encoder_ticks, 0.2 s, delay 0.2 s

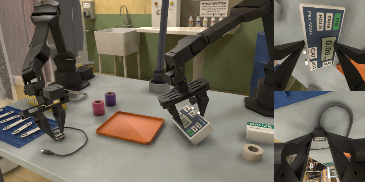R joints 24 28 94 28 43 -64, 498 -203 19, 14 41 -90, -94 34 1, 30. L joints 45 27 87 -3 84 -101, 350 192 56, -18 25 -95, 52 -80 -31, 65. Camera 1005 263 397, -87 -33 -36, -34 94 -3
2324,2369,3120,2361,2533,1324,30,2562,2353,3033,2016,3008,898,65

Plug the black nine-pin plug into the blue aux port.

2324,2369,3120,2361,2533,1324,20,2565,2384,2988,2010,3059,902,61
